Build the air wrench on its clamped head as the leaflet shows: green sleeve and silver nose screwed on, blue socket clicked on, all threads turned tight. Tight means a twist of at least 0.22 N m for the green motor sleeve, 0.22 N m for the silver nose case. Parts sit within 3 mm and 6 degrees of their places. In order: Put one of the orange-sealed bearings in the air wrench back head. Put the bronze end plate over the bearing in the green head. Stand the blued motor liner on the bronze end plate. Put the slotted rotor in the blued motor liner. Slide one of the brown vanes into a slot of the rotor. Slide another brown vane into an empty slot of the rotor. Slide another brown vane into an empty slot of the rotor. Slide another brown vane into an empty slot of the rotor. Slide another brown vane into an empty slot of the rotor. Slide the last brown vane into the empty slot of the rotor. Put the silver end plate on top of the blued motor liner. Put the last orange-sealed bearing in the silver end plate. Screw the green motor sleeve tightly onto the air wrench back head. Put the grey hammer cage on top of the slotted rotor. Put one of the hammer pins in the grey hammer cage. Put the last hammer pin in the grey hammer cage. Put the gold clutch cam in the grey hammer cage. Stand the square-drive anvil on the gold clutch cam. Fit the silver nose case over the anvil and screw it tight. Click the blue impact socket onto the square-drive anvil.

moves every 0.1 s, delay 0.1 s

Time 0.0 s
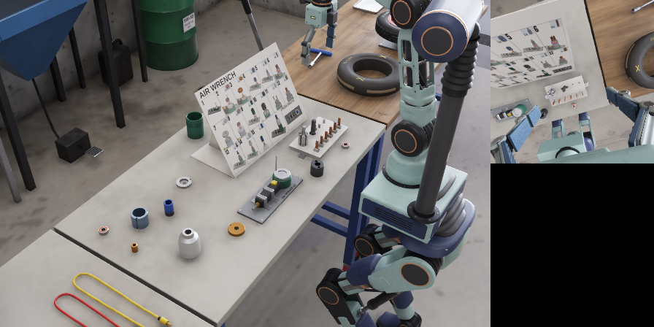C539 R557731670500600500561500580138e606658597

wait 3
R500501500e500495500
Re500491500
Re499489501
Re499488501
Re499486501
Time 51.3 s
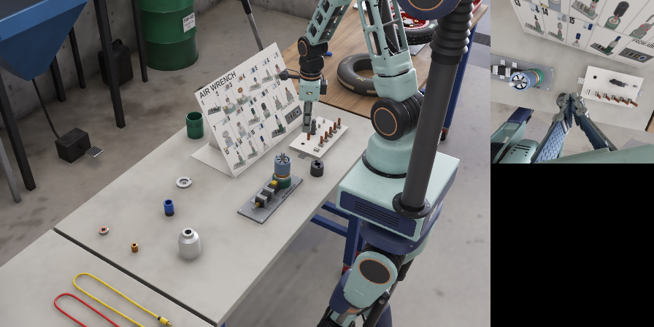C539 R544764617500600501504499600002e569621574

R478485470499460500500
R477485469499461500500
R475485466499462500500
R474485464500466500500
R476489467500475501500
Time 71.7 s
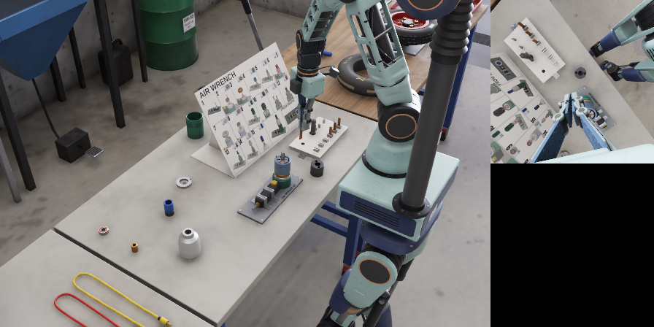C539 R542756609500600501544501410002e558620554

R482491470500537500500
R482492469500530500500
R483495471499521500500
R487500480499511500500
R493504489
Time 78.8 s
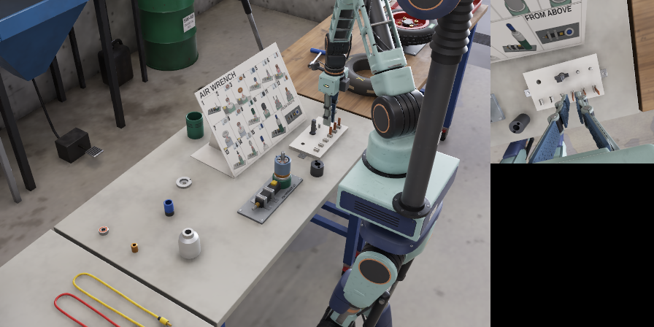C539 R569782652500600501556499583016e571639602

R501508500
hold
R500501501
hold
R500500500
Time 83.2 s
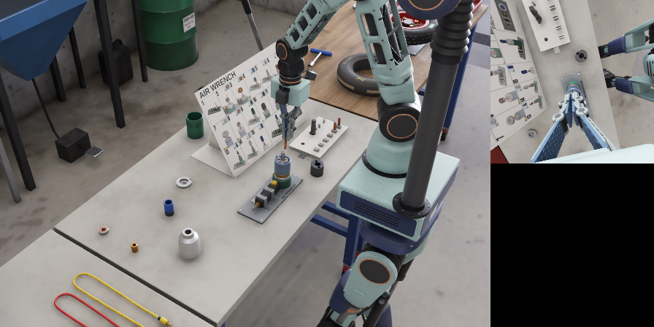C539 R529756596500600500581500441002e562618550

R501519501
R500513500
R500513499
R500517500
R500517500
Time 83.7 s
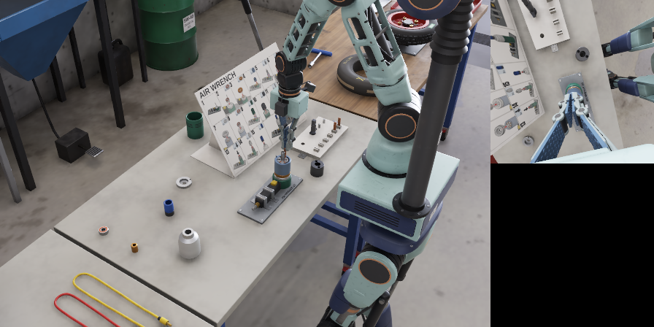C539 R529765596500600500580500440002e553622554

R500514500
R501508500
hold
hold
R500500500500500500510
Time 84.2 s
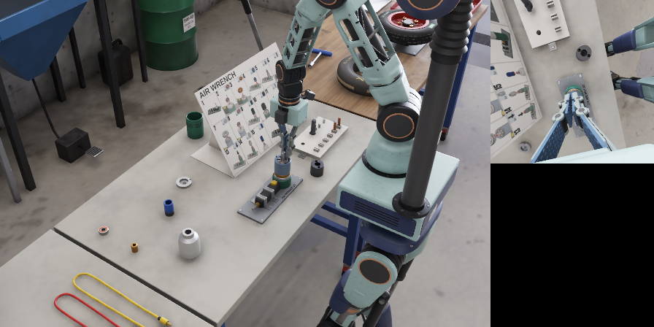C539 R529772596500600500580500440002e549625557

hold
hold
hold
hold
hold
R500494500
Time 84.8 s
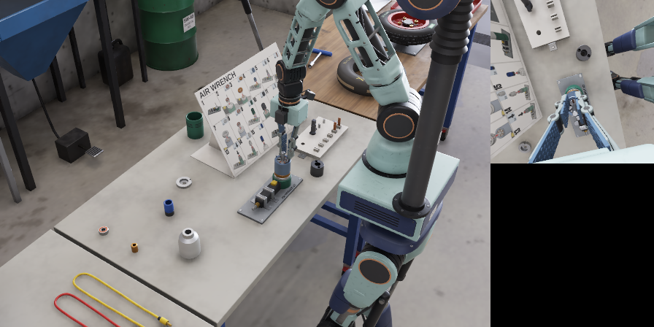C539 R529772596500600500580500440016e549625557

R500488500
R500482500
R500479501
R504482506500499500500
R510488513500497499500
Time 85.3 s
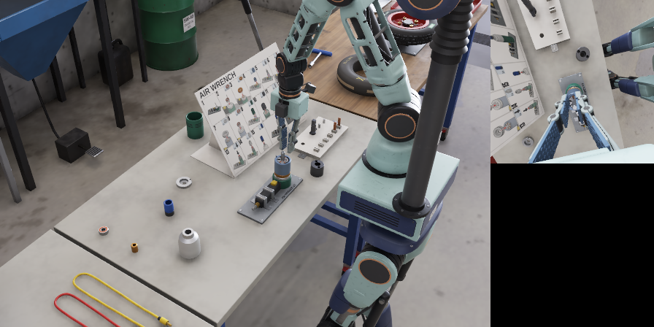C539 R529764596499600500580501440016e554621554

R517494524499492499500
R523498534499486500500
R528501541500477500500
R531503543501469500500
R530504543501464500500
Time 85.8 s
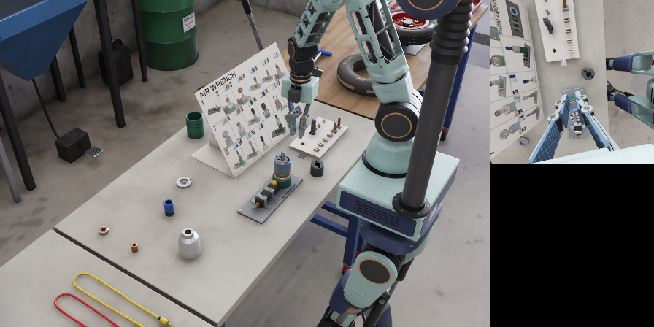C539 R539761610500600500591500459016e559621561

R529505542500460500500
R529507541500458500500
R529508540501459500500
R530508541501459500500
R530510542501460500500
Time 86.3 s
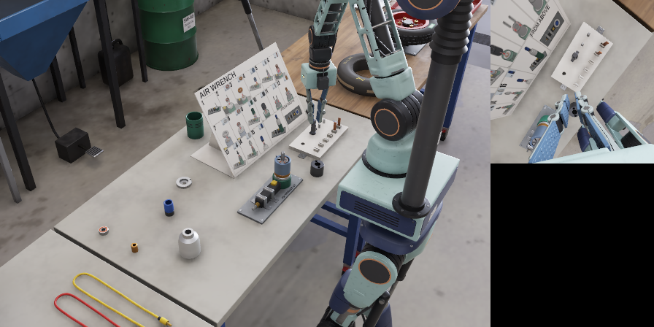C539 R555764633500600499595500530016e565625580

R529513542501464500500
R528516540501470500500
R524519534501479500500
R518522526501487501500
R510519514501494500500
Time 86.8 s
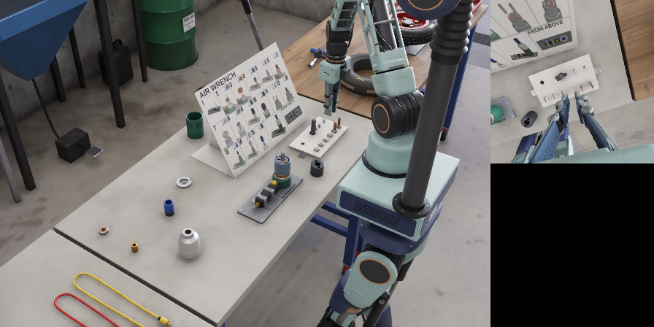C539 R571772654500600499561500579016e574634599

R504514505501498500500
R501507501
hold
hold
hold
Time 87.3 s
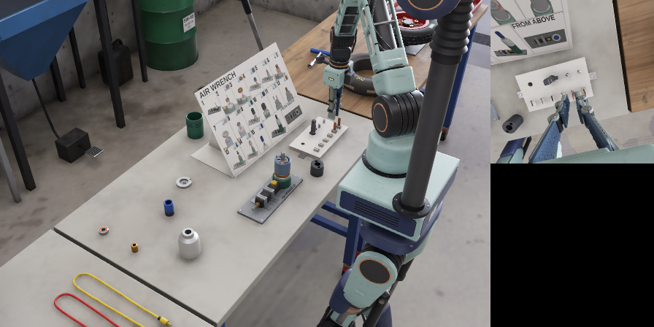C539 R573778658500600500557500582016e576639604

hold
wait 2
R500504500
R500508500500499500500
R500513500
R501515501
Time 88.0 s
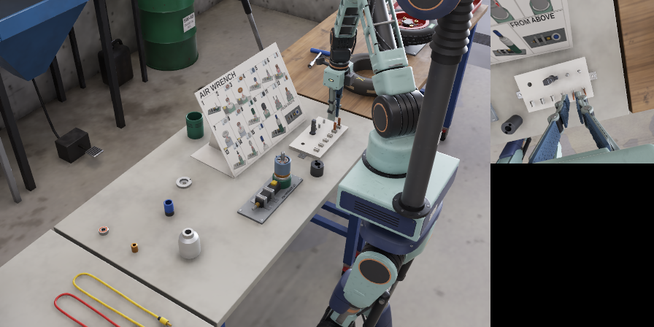C539 R573780658500600500556500583016e576640605

R501512501
R500508500
hold
R500501500
hold
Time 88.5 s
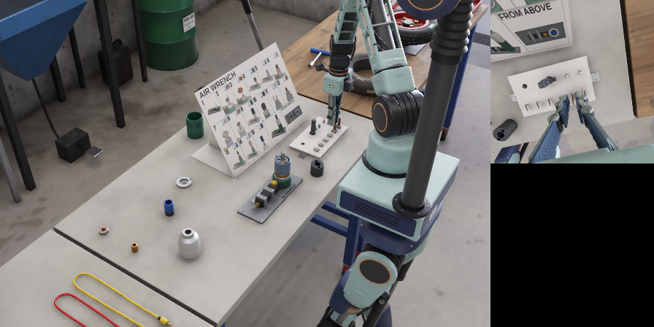C539 R574785658500600500556500583016e576643608

hold
R500500500500500499484
hold
hold
hold
hold
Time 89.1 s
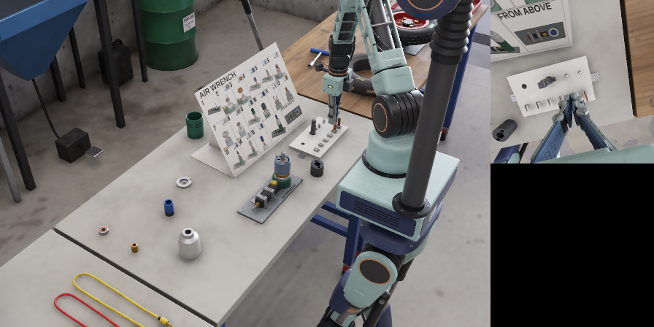C539 R574785658501600500556499583002e575643608

hold
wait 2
R500496500
R500491499
R500488499
R499485499
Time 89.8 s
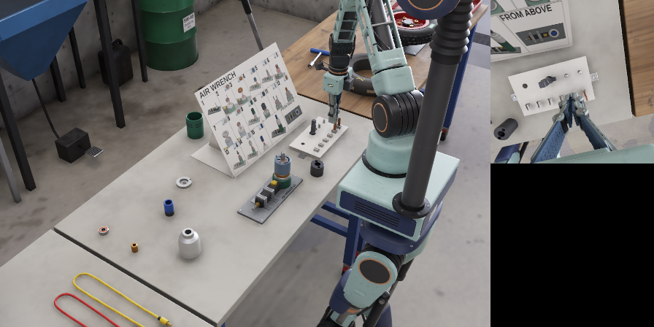C539 R574784658500600500556499583002e575642607

R495481494
R490476487500502500500
R481473477500505500500e489479471
R475474468499507500500e485478466
R470477463499509500500
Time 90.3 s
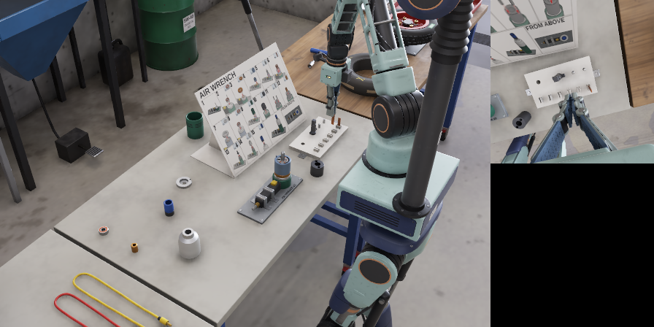C539 R569772653500600501559499581002e573634597

R469480462499511500500
R469483461499513500500
R469484460499514500500
R469485460499514500500
R468485461499514500500
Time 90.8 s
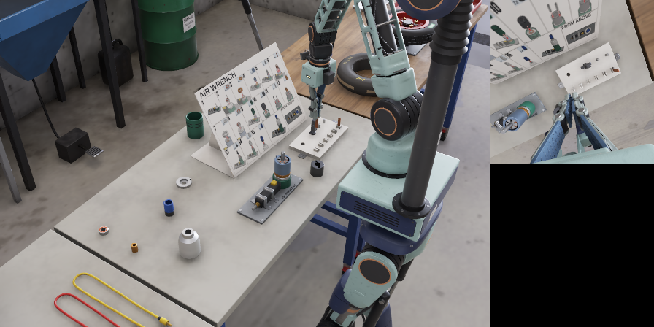C539 R552762632500600501575499566002e567624578

R468486461499513500500
R468487459499513500500
R468489459499511500500
R468490461499509500500
R471493465499506500500
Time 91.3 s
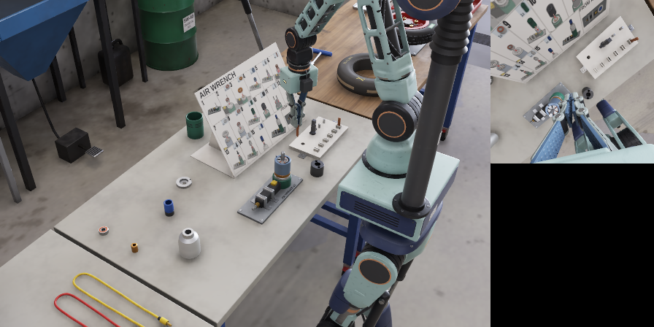C539 R535754610500600501588499547002e567618561

R477496470499504500500
R485500481
R491503489
R496504496
hold
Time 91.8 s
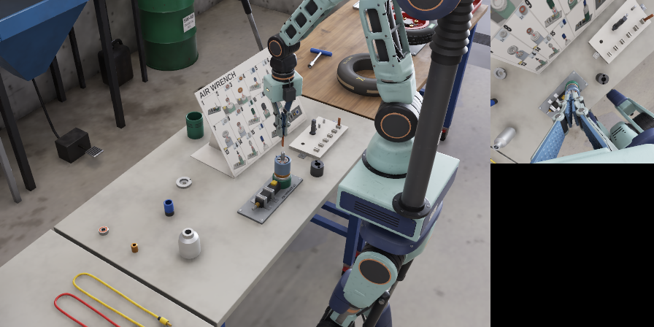C539 R524753597501600500591499541002e566617556

hold
hold
hold
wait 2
R499505500500501500500
R499511500
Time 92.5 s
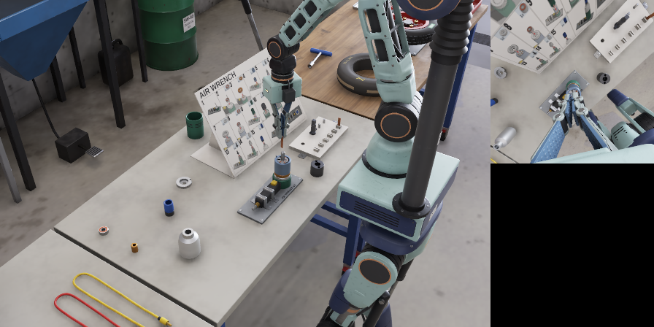C539 R524753597500600500591500541002e565618556

R499518500500501500500
R500521499
R500518499
R500513500
R500512500
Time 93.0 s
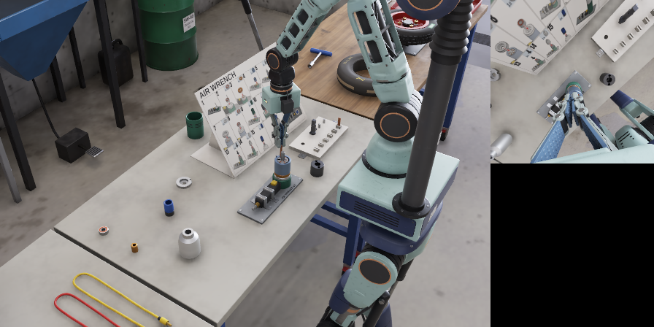C539 R523763596501600500592500539002e559621559

R501514500
R500514500
R500512500
R500507500
hold
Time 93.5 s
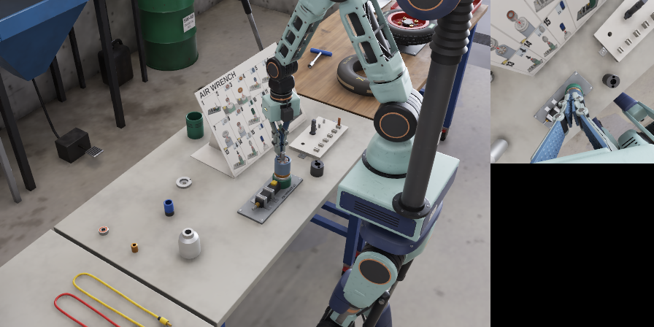C539 R524769596501600499592500539002e554624563

hold
R500500500500500500510
hold
hold
hold
hold
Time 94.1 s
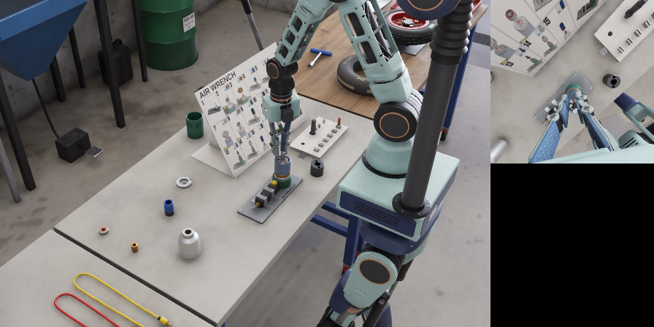C539 R524770596500600500592500539016e553624563

hold
R500494500
R500487500
R501483501
R503483503
R509487512500499500500
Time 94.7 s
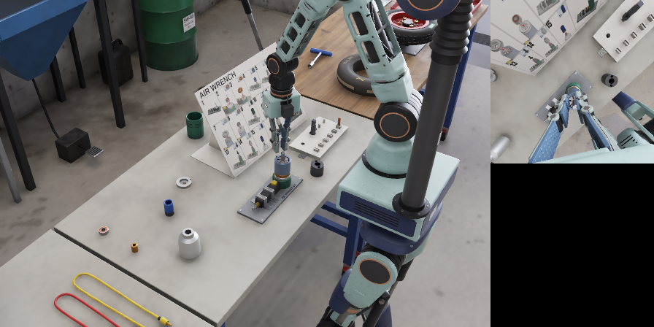C539 R524765597500600500592500539016e557622561

R517492521500498500500
R525496532500496500500
R531499540500494500500
R534502544500491500500
R534504543501489500500
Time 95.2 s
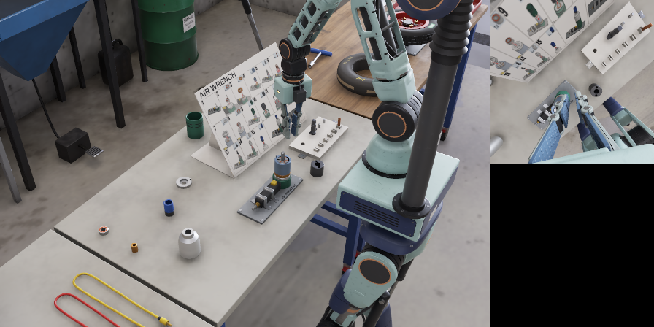C539 R534761610500600500589500545016e563621566

R535505544501487500500
R534506543501486500500
R534507544501486500500
R534507543501486500500
R534508544501486499500
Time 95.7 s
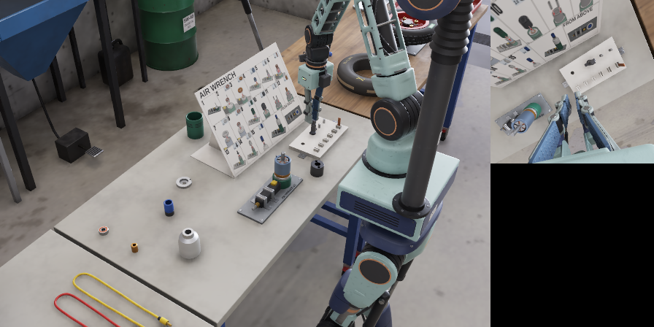C539 R553764633499600500576501565016e568625581

R534510544501487499500
R533513543501489500500
R532515540501491500500
R528518535501493500500
R522521528501496500500
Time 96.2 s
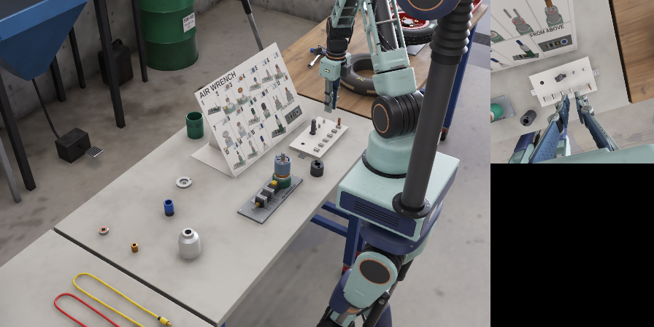C539 R571770657500600500560500580016e576634599

R513519517
R505514507
R501508502501500500500
hold
hold
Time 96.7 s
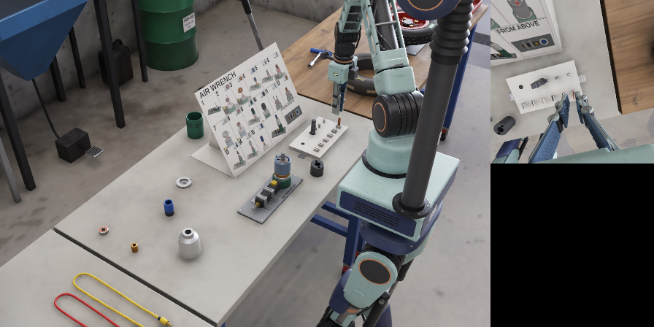C539 R578778665500600500557500582016e579642607

hold
hold
hold
hold
R500503500
R500508500500499500500
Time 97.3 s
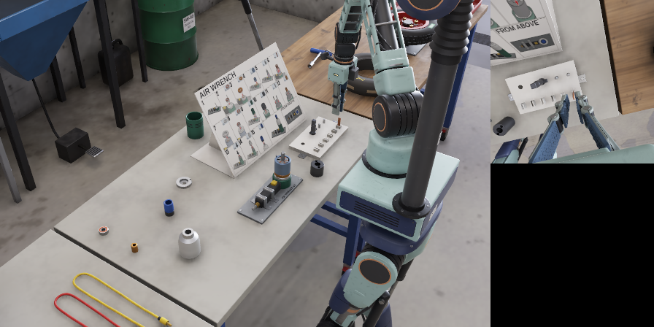C539 R578778665500600500557500582016e579642607

R501513500
R501515500
R500512500
R500508500
R500504500
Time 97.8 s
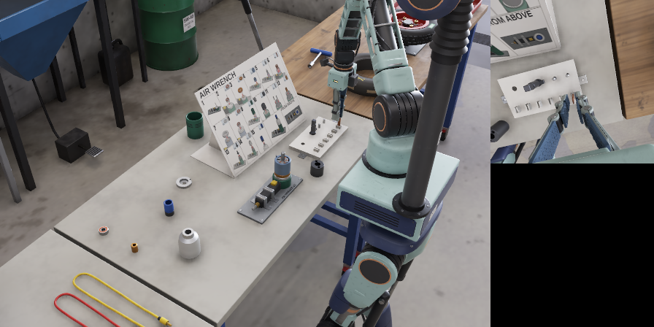C539 R578785665500600500556500583016e579645611

hold
hold
hold
R500500500500499500484
hold
hold
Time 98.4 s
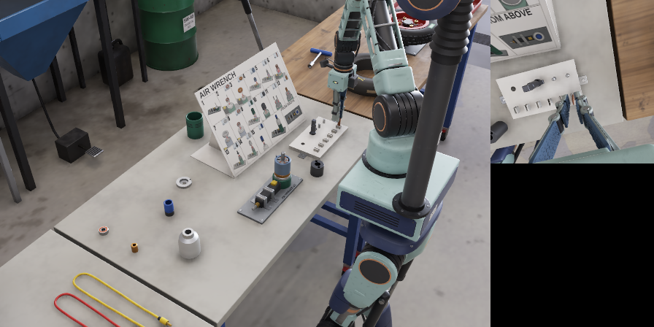C539 R578786665500600500555500583010e579646611

hold
hold
hold
R500495500
R500491500
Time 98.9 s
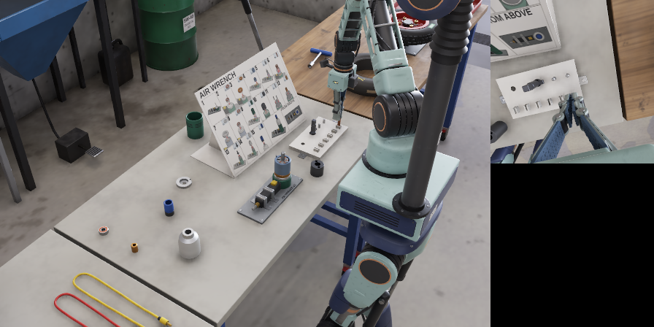C539 R578785665500600500555500583002e579646611

R499488500
R498485499e494491491
R495481493e493486486
R490476486500499499500e494481480
R481475476500497499500e492477474
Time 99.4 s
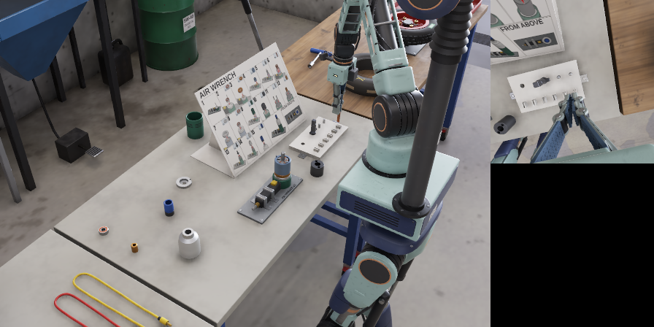C539 R577777663500600501555500583002e578641607

R474476467500496500500
R470479462499494500500
R470482460499492500500
R469484460499491500500
R468485460499490500500
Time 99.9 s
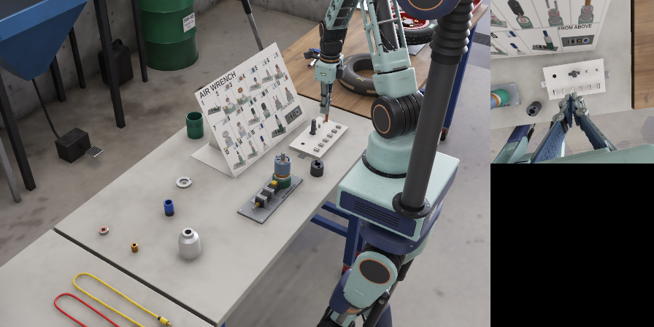C539 R562765644500600501546499589002e574628590

R468486460499490500500
R469487460499490500500
R468488459499489500500
R468488458499489500500
R468489459499491500500
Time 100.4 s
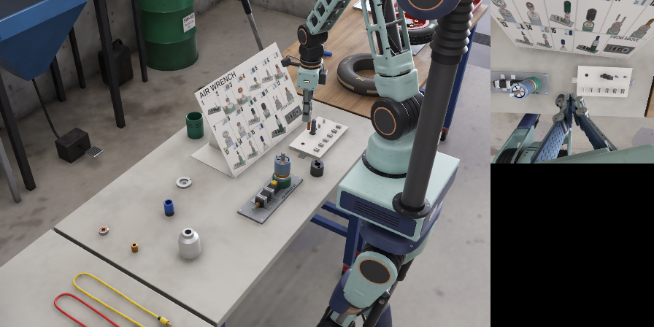C539 R544758622500600501527499596002e571621574

R468490459499492500500
R468490459499492500500
R469491460499494500500
R472494464499496501500
R476498470499497501500
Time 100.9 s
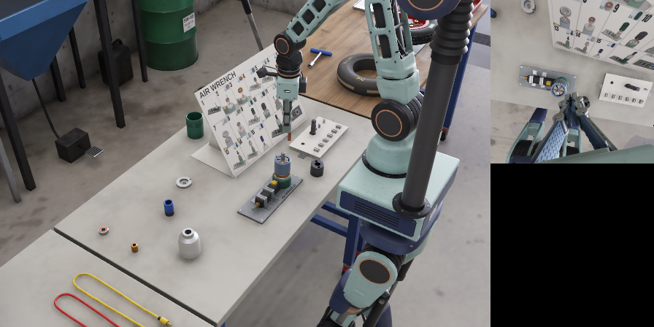C539 R527752600500600501514499599002e571617562

R484501480
R491504489
R496503496
R499501499
hold
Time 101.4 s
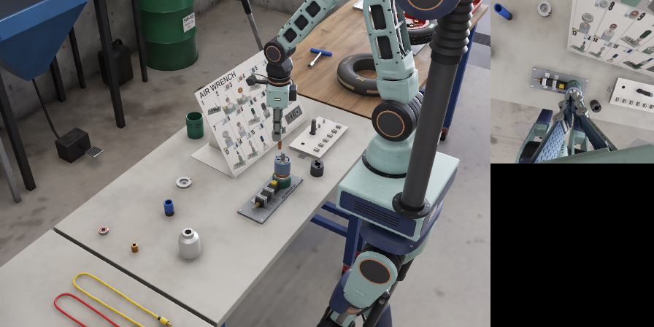C539 R521753592500600500512500599002e569617559

hold
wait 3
R500505500
R499511500500499500500
R499518500
R499522500
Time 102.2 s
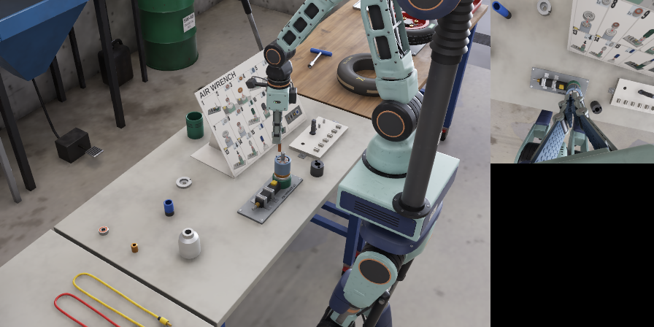C539 R521756592500600500511500599002e567618561

R500519500
R500514500
R500512499
R500513500
R500513500
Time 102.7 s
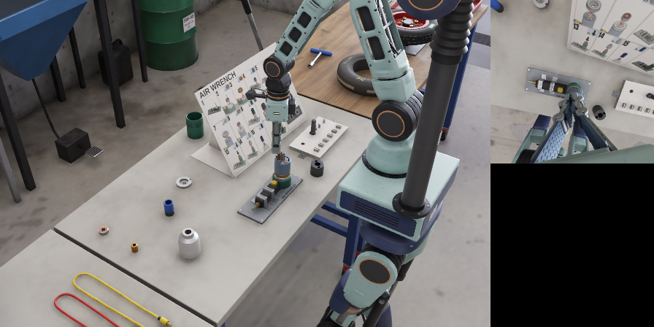C539 R521766592500600500511500599002e561621565

R501512500
R501507500
R500502500
hold
hold
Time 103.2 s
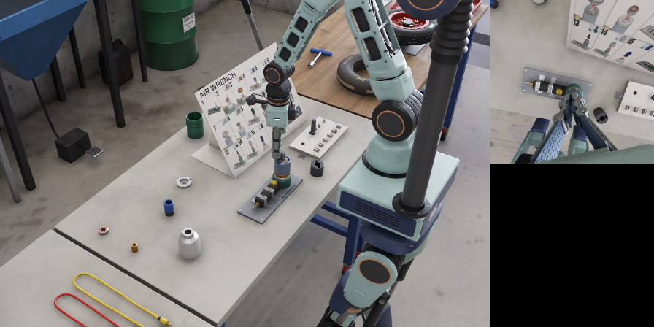C539 R521770592500600500511500599002e557623568

R500500500500500500510
hold
hold
hold
hold
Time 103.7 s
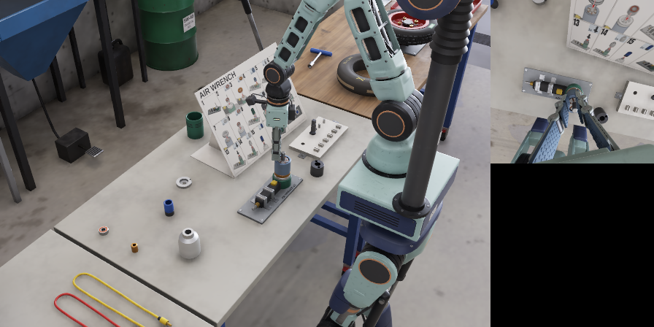C539 R521770592500600500511500599016e557623568

hold
R500494500500500500540
R500487500500500500540
R499483500500500500540
R496484499500500500540
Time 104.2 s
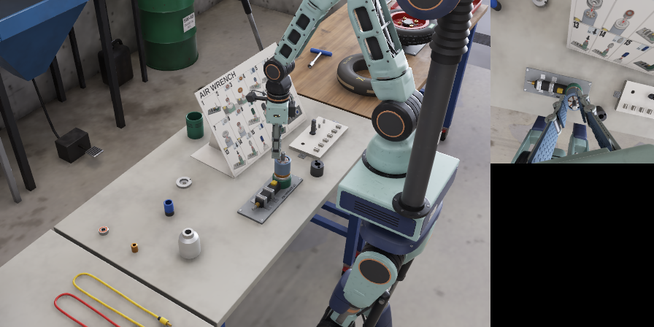C539 R521766592500600500511500599030e559622566

R486490497500500500535
R475499494500501500500
R462507494500502500500
R453512494500503500500
R448514495500504500500
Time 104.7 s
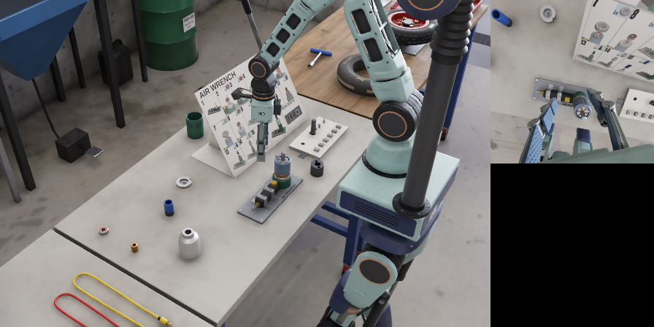C539 R508764590500600500513500599071e556623564

R446516497500504500500
R446516500500505500500
R447516503500506501500
R447516505500506501500
R447517506500505501500
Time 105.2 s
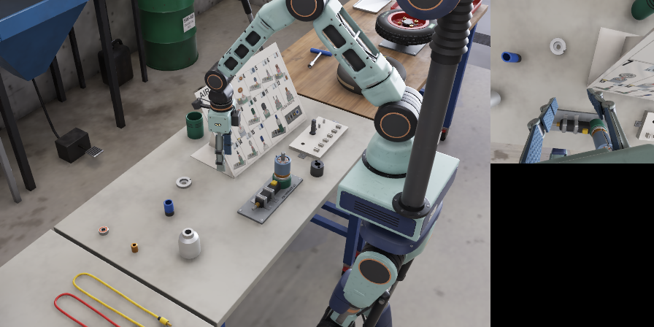C539 R479773590501600500523500597071e536637566

R447519507500505501500
R449521509501504502500
R456523509501503502500
R465524508500502501500
R478521506500501501500
